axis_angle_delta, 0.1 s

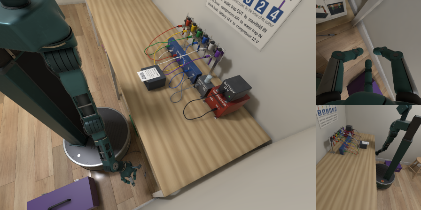R 360 -335 335, 37 -47 -80, -44 -85 30, 30, tips 0 -23 152, 20 12 153, -21 12 153. Base. Camera 441 -419 1432, 3 55 -84, 99 9 9

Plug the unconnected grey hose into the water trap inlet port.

position: 0.0 0.0 -2.1; gripper: 3.1; thumb: 0.0 -0.1 0.0; index: 0.0 0.0 0.0; middle: 0.0 0.0 0.0
base: 0.0 0.0 0.0
